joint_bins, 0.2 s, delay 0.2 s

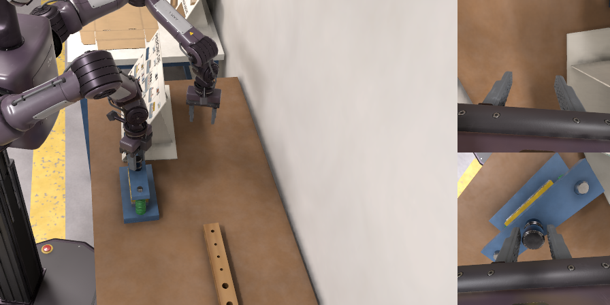R joints 123 -8 -129 109 -40 19 -136, 362 42 159, 0 -1 -100, 35 94 -1, 38. L joints 106 42 -125 86 -66 13 43, 538 284 153, 0 -1 -100, -100 0 0, 62. Torso joints 851. Base. Camera 639 -1131 1401, 0 71 -70, 99 8 8

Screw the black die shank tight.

116 136 139 126 109 122 200 1 128 128 128 128 128 128 128 144 128 128 128 128
